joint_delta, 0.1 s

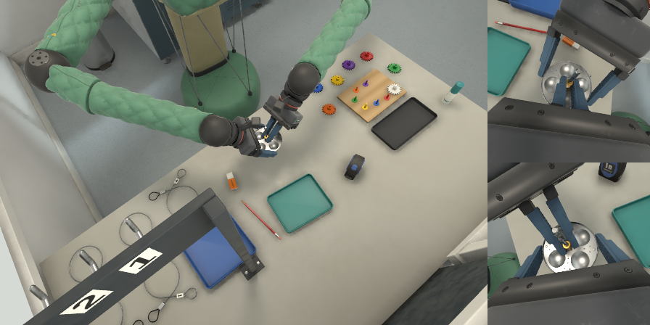R joints 91 48 -100 92 -57 47 -51, 873 -158 849, 12 69 -72, 98 -18 0, 98. L joints 80 22 -83 86 95 -52 -22, 873 -153 864, 12 -66 -74, -98 -17 0, 11. Torso joints 544. Camera 1282 -388 1682, -41 14 -90, 49 86 -9

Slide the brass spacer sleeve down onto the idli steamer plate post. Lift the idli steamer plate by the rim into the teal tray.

R500501501500501500499490 L499498501497504497492521
